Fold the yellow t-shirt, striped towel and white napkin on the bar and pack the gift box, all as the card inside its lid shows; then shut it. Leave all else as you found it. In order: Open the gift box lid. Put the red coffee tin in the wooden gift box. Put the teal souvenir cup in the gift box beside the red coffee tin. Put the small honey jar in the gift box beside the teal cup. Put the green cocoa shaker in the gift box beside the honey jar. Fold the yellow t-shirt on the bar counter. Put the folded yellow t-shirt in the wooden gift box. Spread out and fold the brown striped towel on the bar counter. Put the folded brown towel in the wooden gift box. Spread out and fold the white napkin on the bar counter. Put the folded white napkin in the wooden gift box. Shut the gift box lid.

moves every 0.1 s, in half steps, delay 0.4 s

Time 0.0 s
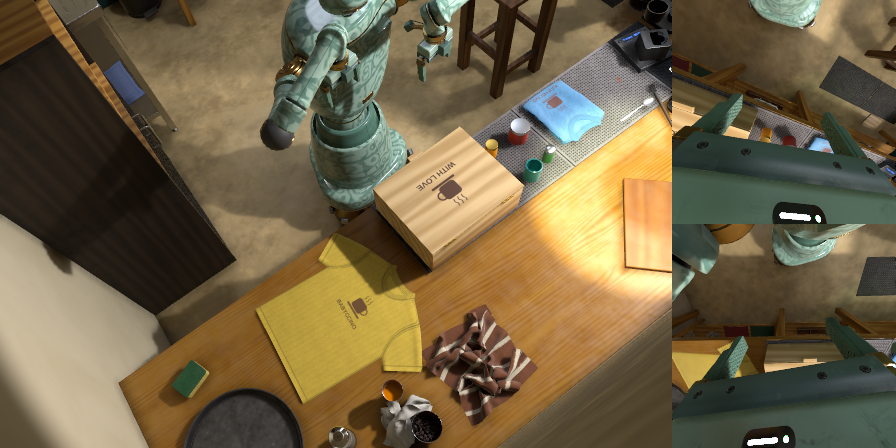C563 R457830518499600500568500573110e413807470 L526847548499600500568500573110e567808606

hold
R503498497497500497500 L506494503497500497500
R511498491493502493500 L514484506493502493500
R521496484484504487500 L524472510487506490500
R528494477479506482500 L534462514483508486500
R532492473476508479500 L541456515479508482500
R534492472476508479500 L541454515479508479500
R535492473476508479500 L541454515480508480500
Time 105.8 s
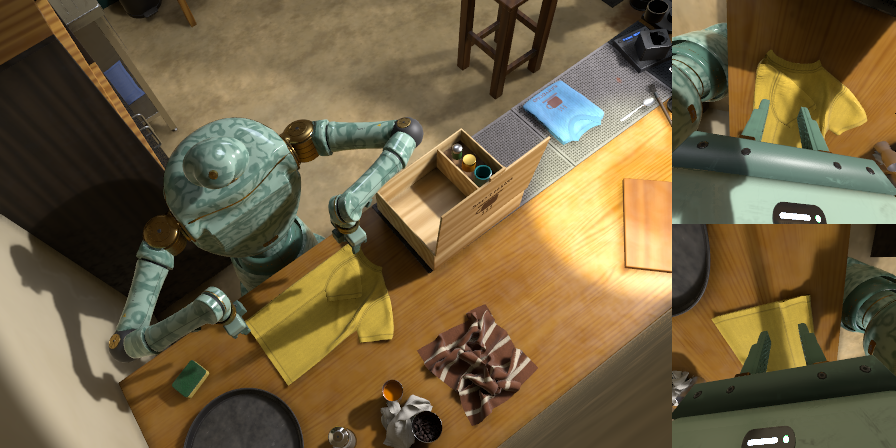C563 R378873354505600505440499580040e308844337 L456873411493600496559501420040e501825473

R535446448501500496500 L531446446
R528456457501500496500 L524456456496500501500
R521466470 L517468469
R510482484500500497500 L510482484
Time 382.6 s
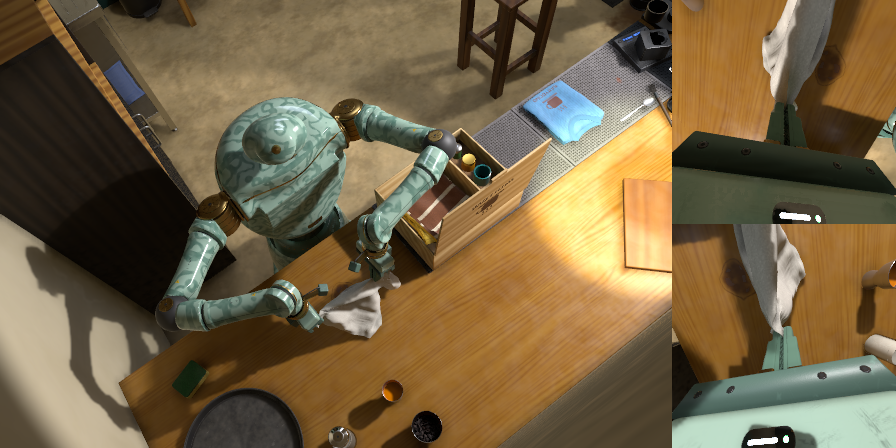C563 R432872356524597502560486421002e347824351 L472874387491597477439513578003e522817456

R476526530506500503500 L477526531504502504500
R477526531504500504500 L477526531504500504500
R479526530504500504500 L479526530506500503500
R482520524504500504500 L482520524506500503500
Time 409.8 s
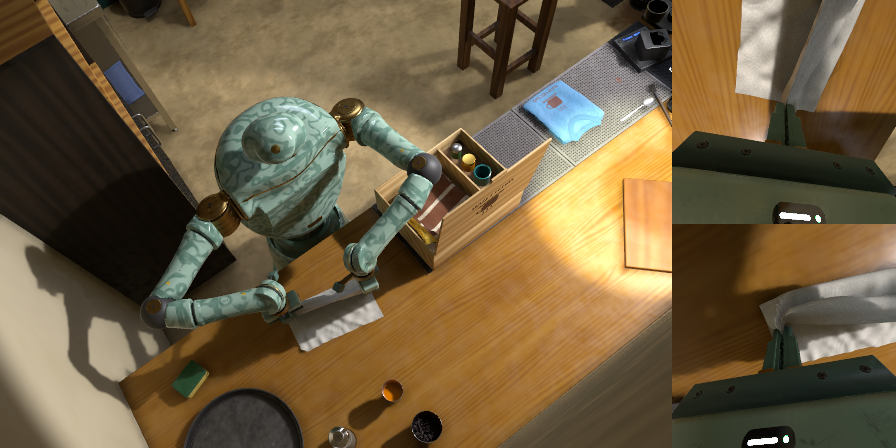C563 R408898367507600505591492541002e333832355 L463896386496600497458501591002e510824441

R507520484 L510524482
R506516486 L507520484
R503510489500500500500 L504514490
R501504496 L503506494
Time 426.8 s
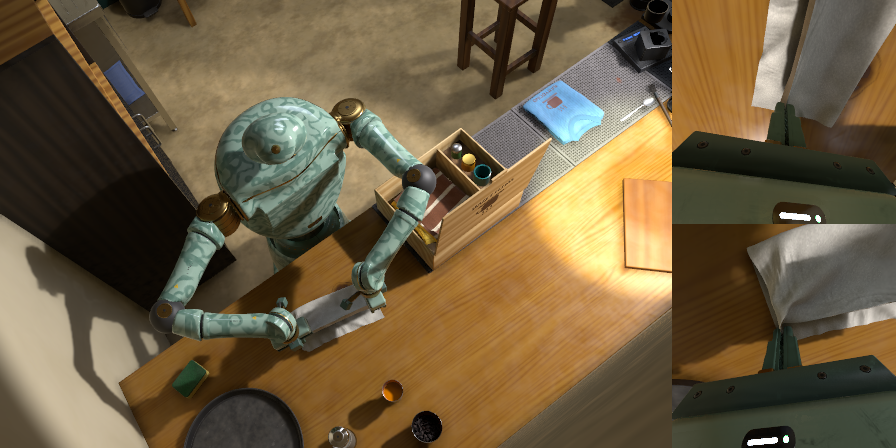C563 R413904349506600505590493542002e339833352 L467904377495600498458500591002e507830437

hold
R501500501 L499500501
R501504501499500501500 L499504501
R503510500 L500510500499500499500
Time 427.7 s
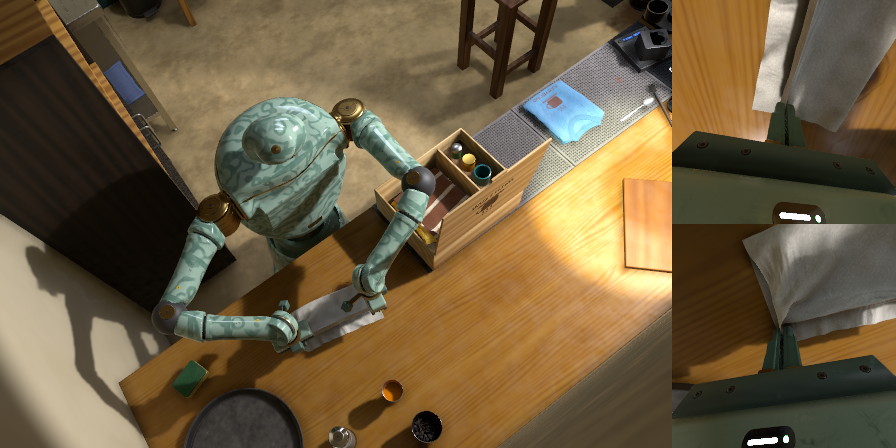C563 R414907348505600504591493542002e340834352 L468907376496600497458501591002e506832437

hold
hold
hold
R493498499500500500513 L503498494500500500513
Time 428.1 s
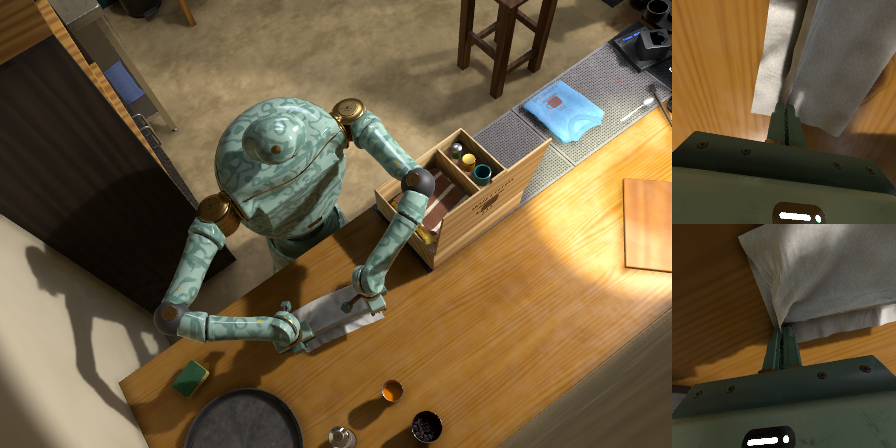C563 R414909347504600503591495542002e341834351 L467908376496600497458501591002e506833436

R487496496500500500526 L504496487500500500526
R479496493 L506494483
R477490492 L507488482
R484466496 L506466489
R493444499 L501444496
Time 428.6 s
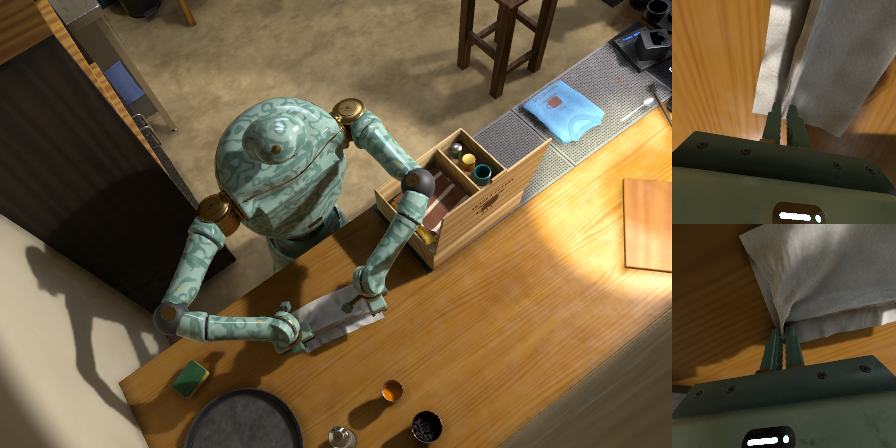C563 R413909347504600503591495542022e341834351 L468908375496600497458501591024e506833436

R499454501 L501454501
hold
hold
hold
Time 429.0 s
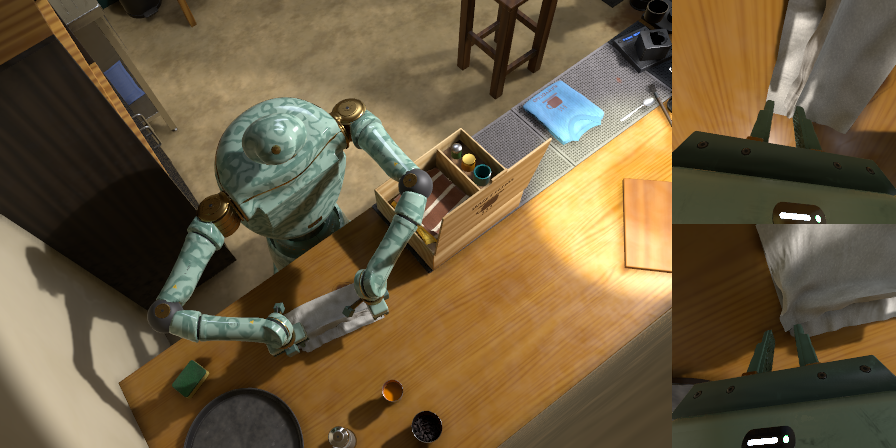C563 R410904346505600503591495542028e337833353 L469904372496600497458501591028e504831435

R501494518496500501500 L500496497500486500500
R503492537492502500503 L499492493500472500500
R506488554487502499500 L500488489500456497500
R506486568484502499505 L501486484501444496503
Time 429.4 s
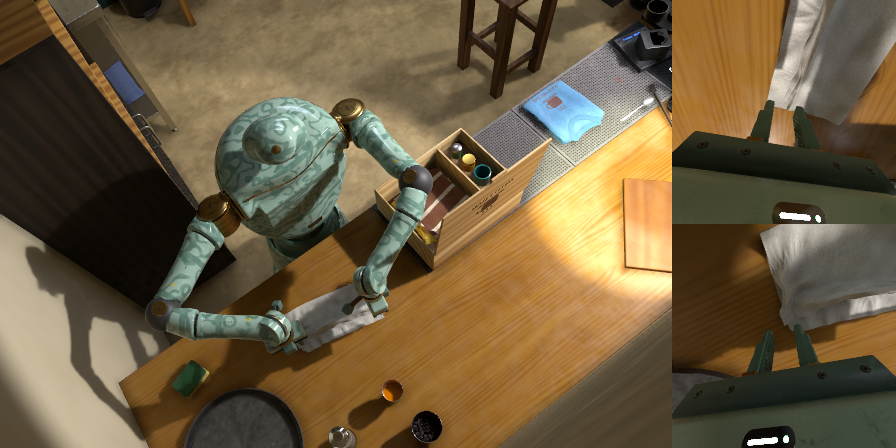C563 R410900345504600503591495542028e336831353 L469900372496600497458501591028e505828436

R509484576484502499500e518482496 L501484482503436497500
R512486576484502499500 L499486482503436497500
R520494568489502500500 L487492482501436499500
R531502559493500499500 L474500480497436500500
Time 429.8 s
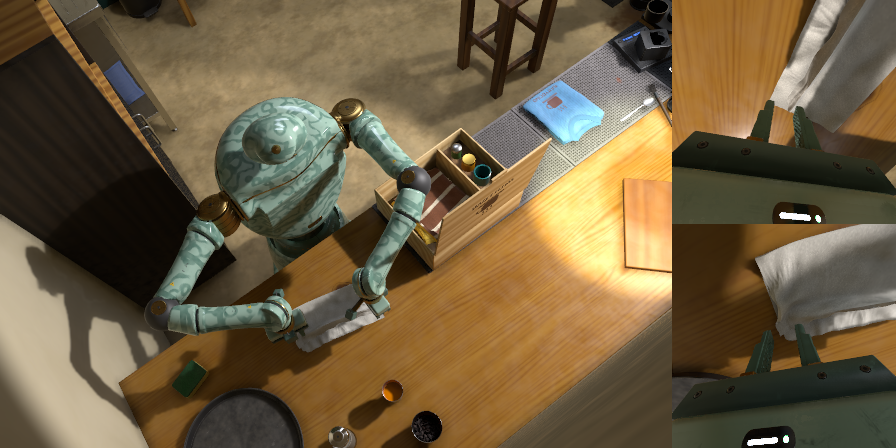C563 R411898354505600496591497541034e336831353 L469898370498600497438501579028e503828435

R540508554496500499500 L467502479496436501500
R541510552496500499500 L465504479497436500500
R541510549497500497500 L456506479497436500500
R543510542497500497500 L448510479496440501500
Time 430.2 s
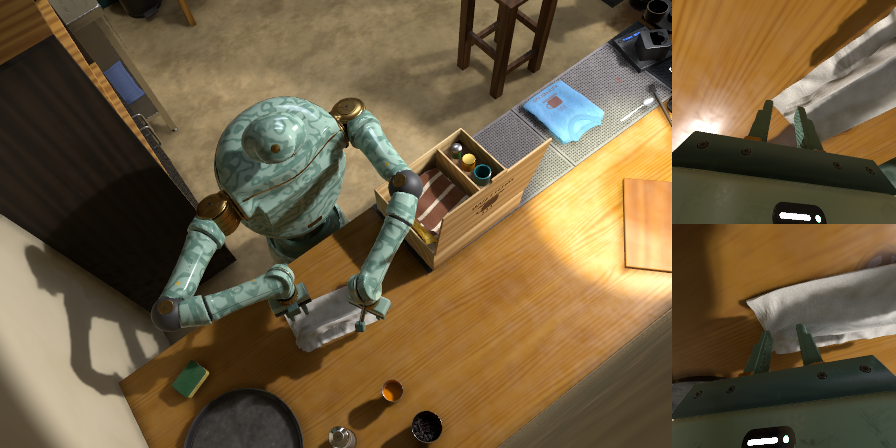C563 R414896369505599486592501540034e342827352 L468896366501600498409501542031e498827432

R544514532 L435516480496444501500
R545516525 L425520482496448501500
R537514517 L429520486496458501500
R525510511 L448514490497470500500
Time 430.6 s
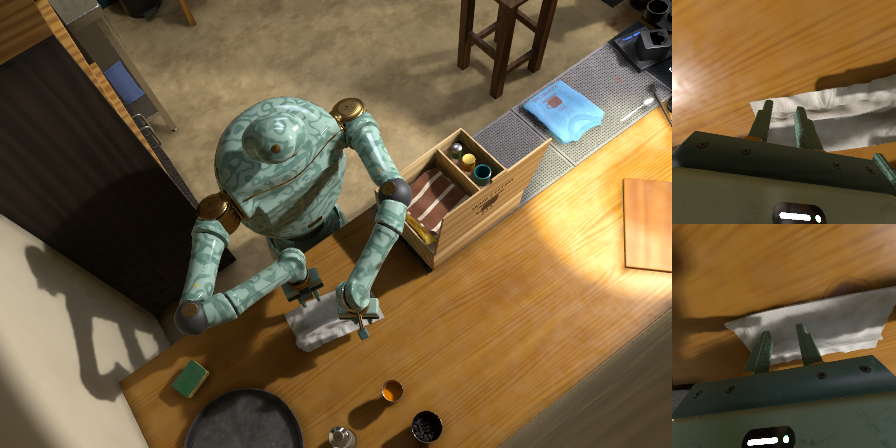C563 R423898379507598483592500540034e358827349 L460897361501600497400501497031e490830428

R514506508 L473506496499484501500
hold
R500498500
hold
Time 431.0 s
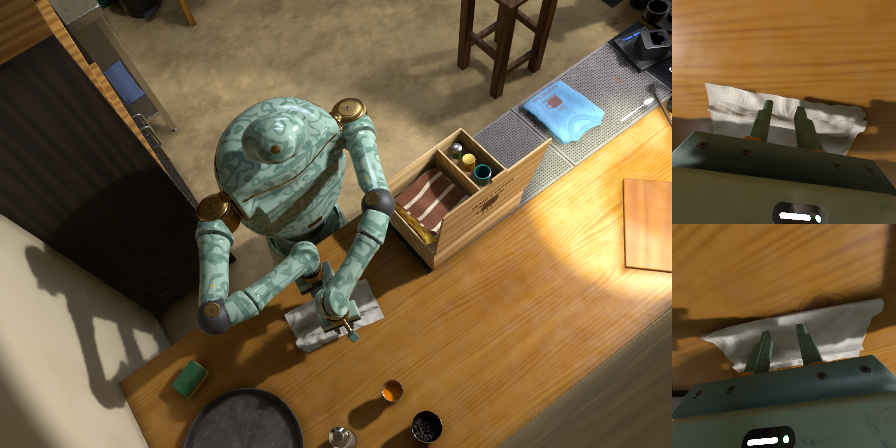C563 R431902384507598482592501540034e372829349 L446901357502600495407500464031e479834424

L501500501499498499500
L508498503500486500500
L517496506501472501503
L527492513500456503500
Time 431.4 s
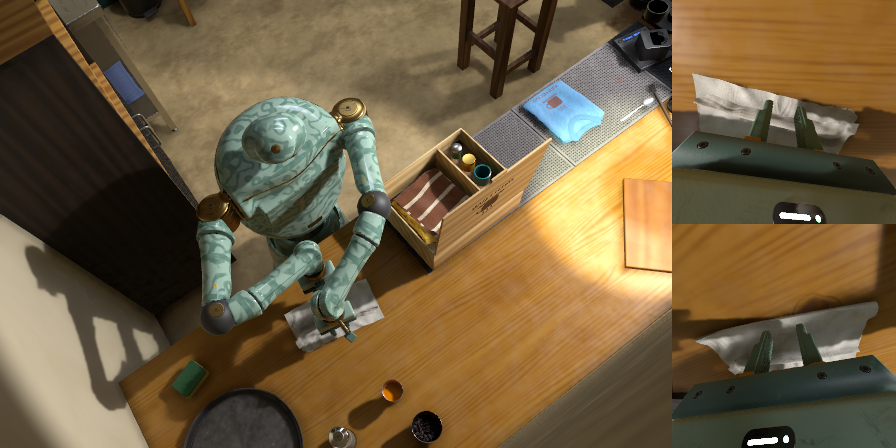C563 R432902384507598482592500540034e374830349 L444902357502600495409500460031e476835423

L534492517500444503500e542504508
L540492517501436504500e542504511
L540494517503434503500
L537492517503434503500
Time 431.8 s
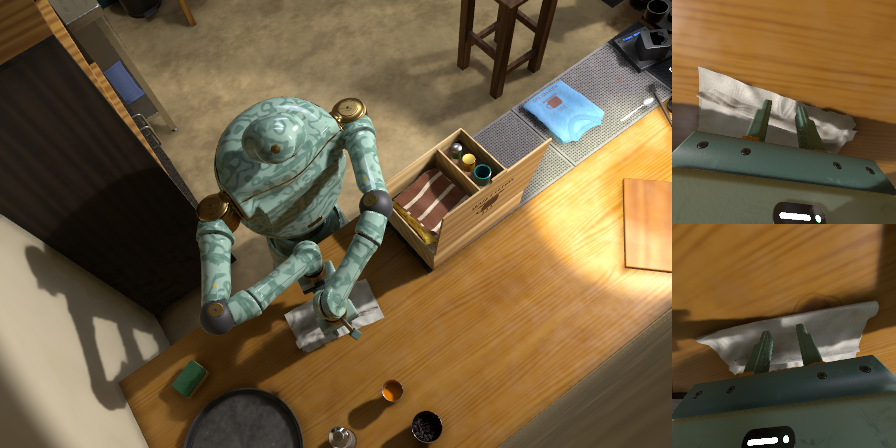C563 R432902384507598482592500540034e374830349 L446902358502600496415499447034e477835423

L534494517500434503500
L528500517500436503500
L524504518501436501500
L521506518501434501500
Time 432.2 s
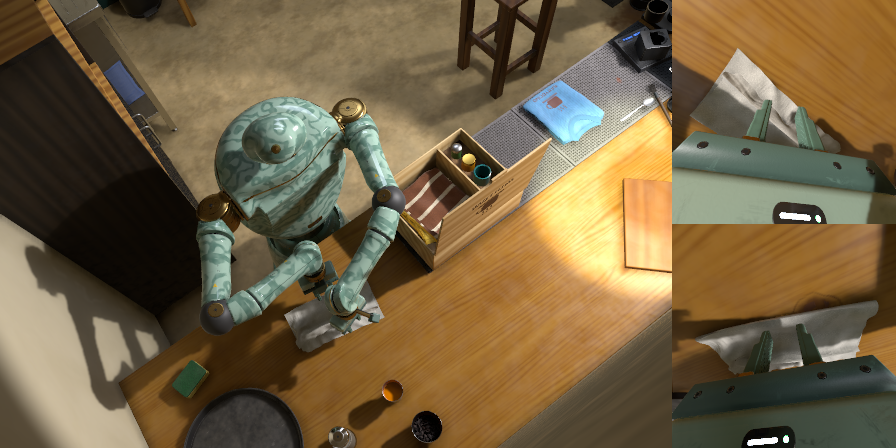C563 R432902384507598482592500540034e374830349 L454900361502600497447499415034e485835426

L521506518501434501500
L520506517501434501500
L520508517501438501500
L514518511501458501500
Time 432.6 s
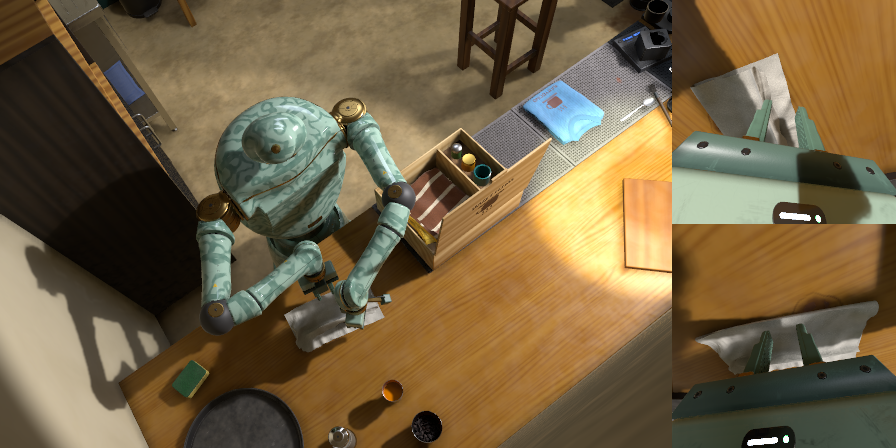C563 R432902384507598482592500540034e374830349 L460900365501600498491498400034e492835428

L506526506500482500500
L500520503500494500500
hold
hold
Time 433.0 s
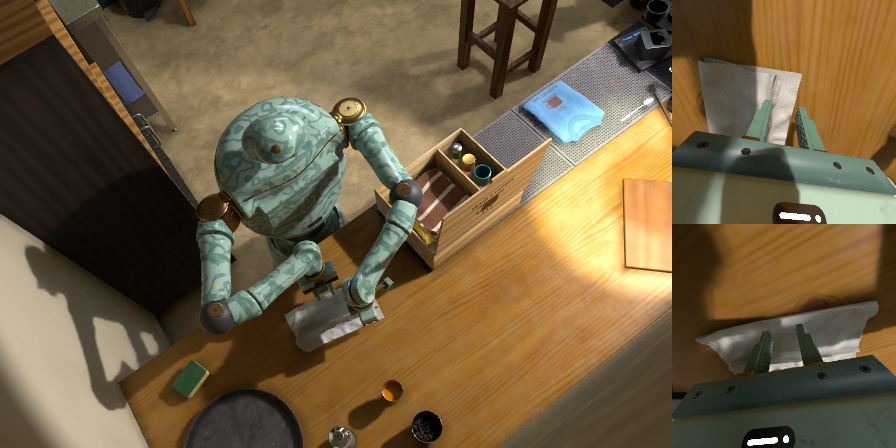C563 R432902384507598482592500540034e374830349 L464902368501600500536499407034e498837431

hold
hold
L506502500500500500497
L510504501
L513504501500500500497
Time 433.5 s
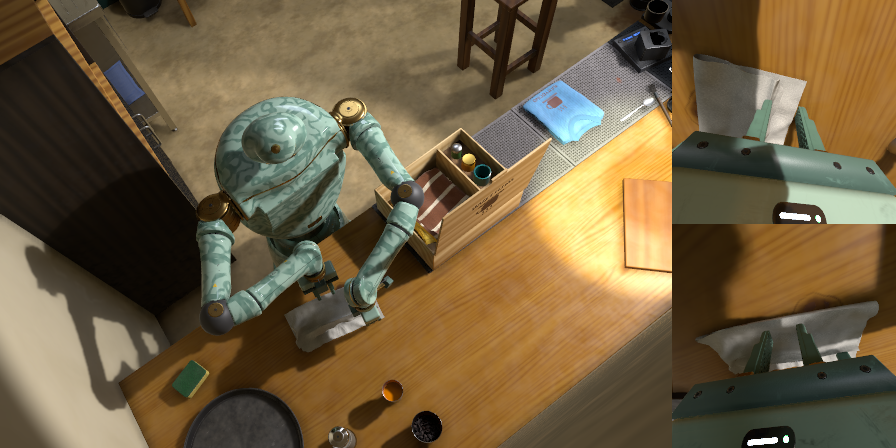C563 R432902384507598482592500540034e374830349 L465906368500600500540500409034e498840431

L511504500
L507502501
hold
hold
hold
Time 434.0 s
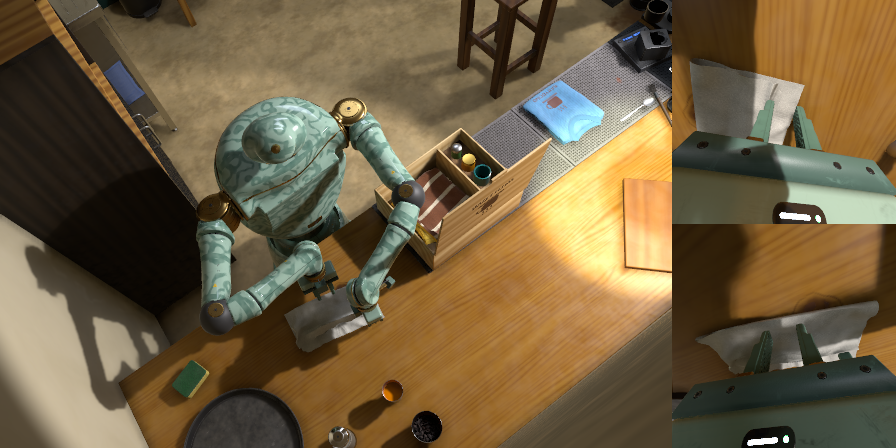C563 R432902384507598482592500540034e374830349 L466906368500600500540500409028e499840432

L500500500
L500510500
L499520501
L499518501
L500510500
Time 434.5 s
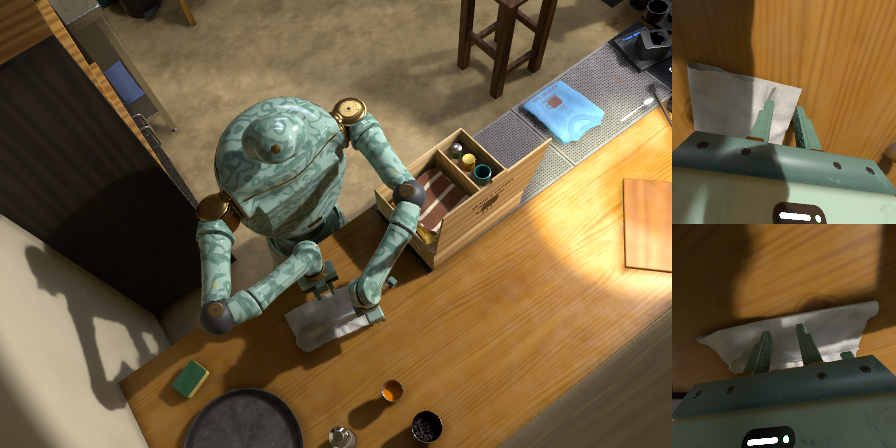C563 R432902384507598482592500540034e374830349 L467907368500600500540500409028e500840432

L500506500
hold
L500504500
hold
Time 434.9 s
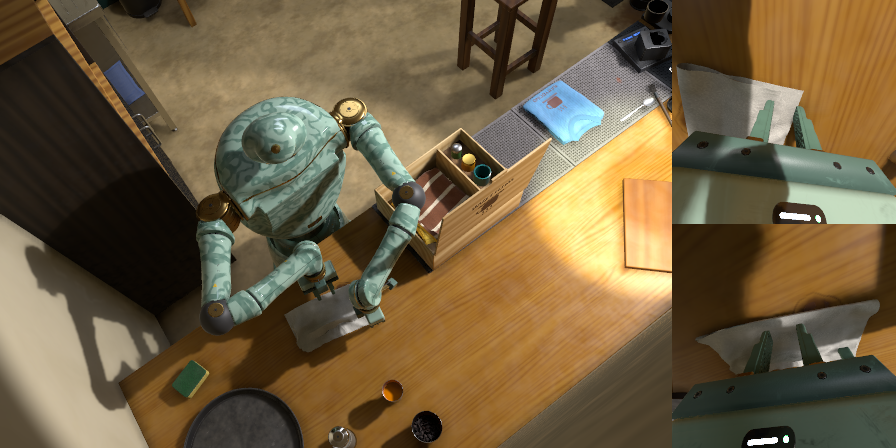C563 R432902384507598482592500540034e374830349 L467910368500600500540500409028e499842432

L500504500499502501500
hold
L500504500500500500500
hold
hold
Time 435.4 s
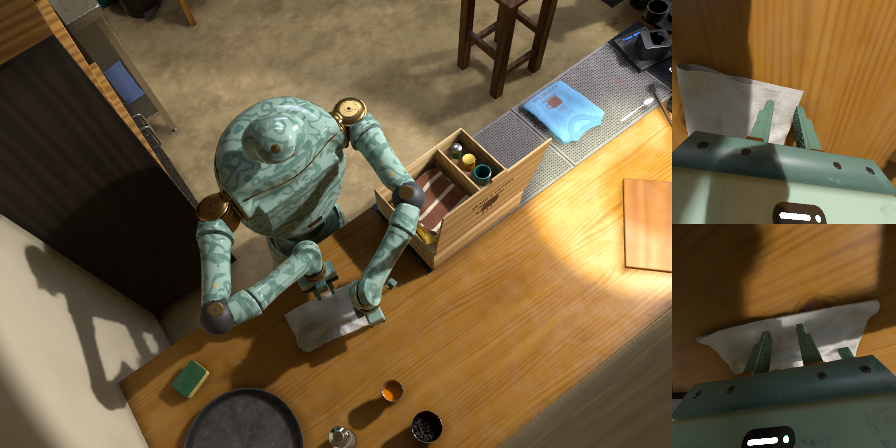C563 R432902384507598482592500540034e374830349 L467910368500600500540500408028e499842432

hold
L500502500501500501500
L500502500503500503500
L500504500
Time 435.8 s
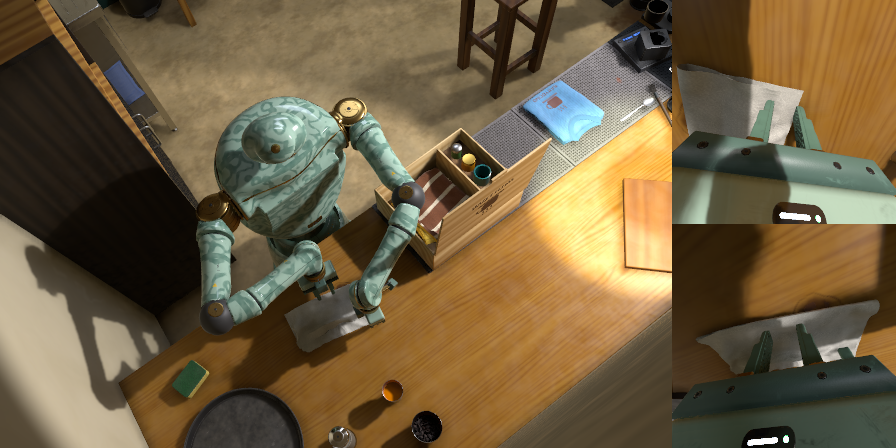C563 R432902384507598482592500540034e374830349 L467910368500600500540500408028e499842432

L500504500501500501495
hold
L500504497500500500496
L501504496
L503504494500500500495
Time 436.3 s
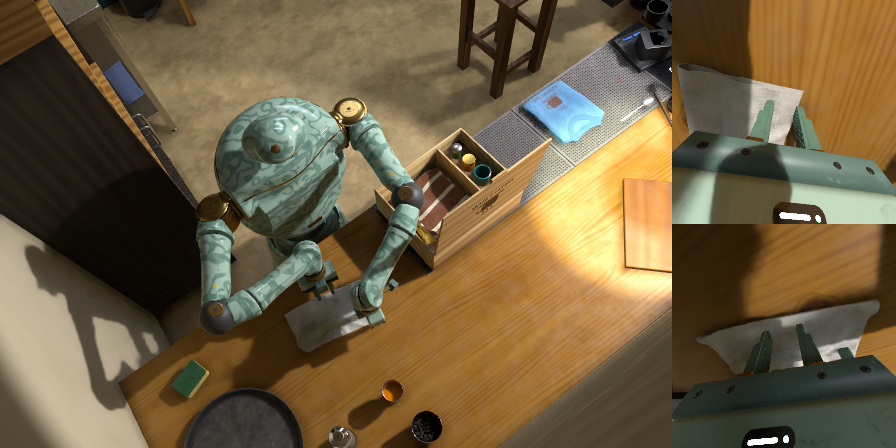C563 R432902384507598482592500540034e374830349 L467910368499600502540502408028e499842431

L503504494
L501504496
hold
hold
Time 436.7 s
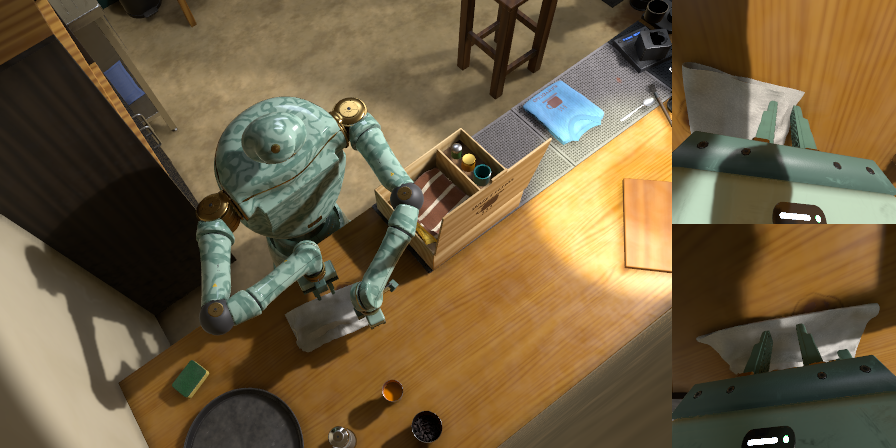C563 R432902384507598482592500540034e374830349 L467910368499600502540502408020e498842431

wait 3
L501488499
L501478499499502499500
L501470499497504497500
L501470499496504499500
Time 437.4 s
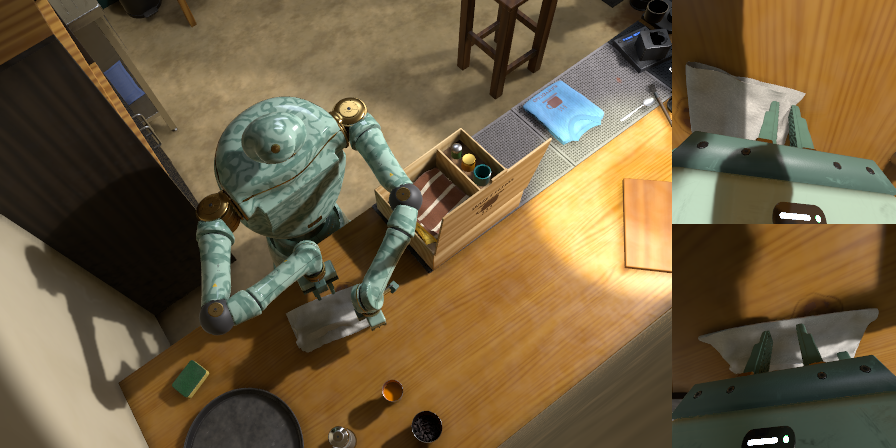C563 R432902384507598482592500540034e374830349 L468910367499600502540503408015e497842431

L501480499
L500492500
hold
hold
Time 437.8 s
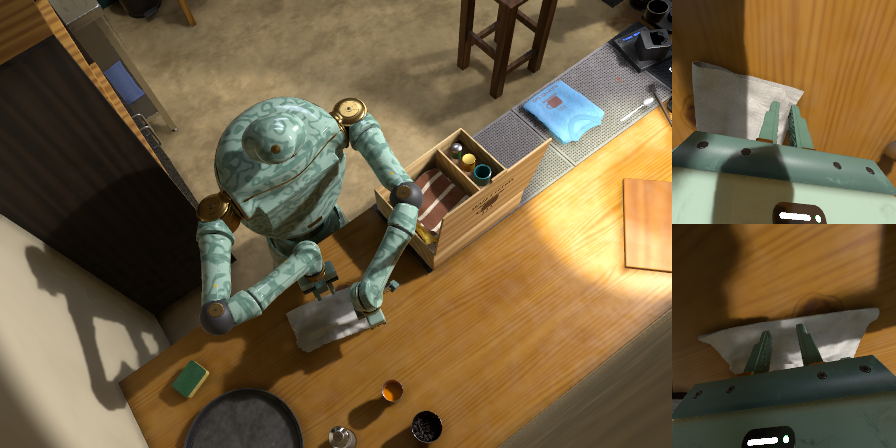C563 R432902384507598482592500540034e374830349 L468906367500600501538501407015e498840431

L494498497499512499500
L489496494499528499504
L482492490500544497500
L477490486500554497506
L474490483500558500500
